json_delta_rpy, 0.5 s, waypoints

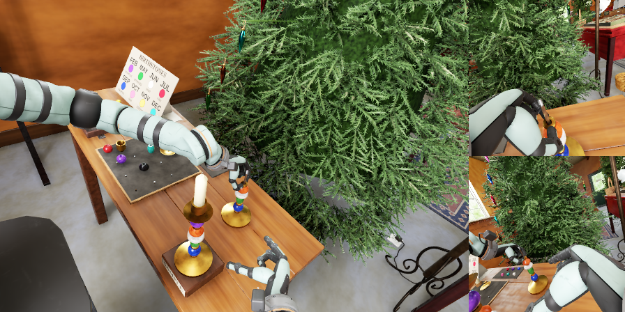R 432 -175 184, 0 93 -37, 100 0 0, 61, tips 13 -11 103, 13 89 104, 5 36 63. L 577 -2 136, 16 -44 -88, -94 -34 0, 8, tips 15 -24 90, 15 -53 92, 5 -37 54. Base. Camera 172 -323 662, 56 52 -64, 76 -63 15

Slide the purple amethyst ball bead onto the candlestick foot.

{"right": {"position": {"x": 0.4, "y": 0.0, "z": -0.2}, "rotation": {"roll": -0.1, "pitch": 0.0, "yaw": 0.0}, "thumb": {"thumb_x": -0.2, "thumb_y": 0.3, "thumb_z": 0.1}, "index": {"index_x": 0.6, "index_y": 0.2, "index_z": 0.4}, "middle": {"middle_x": 0.0, "middle_y": 0.0, "middle_z": -0.1}}, "left": {"position": {"x": -9.3, "y": 25.5, "z": 16.7}, "rotation": {"roll": -0.1, "pitch": 0.0, "yaw": 0.0}, "grip": 0.34, "thumb": {"thumb_x": -2.9, "thumb_y": 12.3, "thumb_z": 1.2}, "index": {"index_x": -1.9, "index_y": -14.6, "index_z": -0.5}, "middle": {"middle_x": 0.0, "middle_y": 0.2, "middle_z": 5.4}}, "base": {"forward": 0.1, "left": -0.1, "turn_left": 0.0}}
